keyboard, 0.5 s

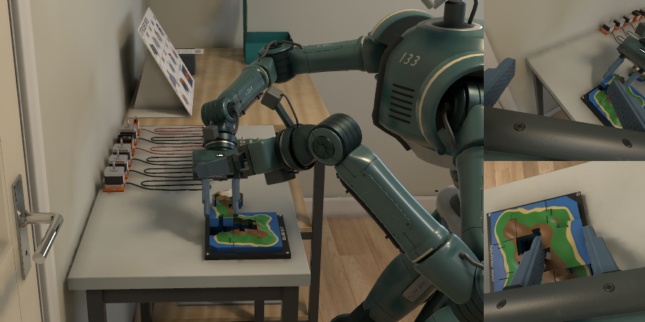R -38 609 1337, 3 74 -67, -100 0 -4, 44. L -18 427 1117, -72 40 57, 65 10 76, 110. Base. Camera 673, 0 35 94, 100 0 0

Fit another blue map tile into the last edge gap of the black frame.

R> f11 x9
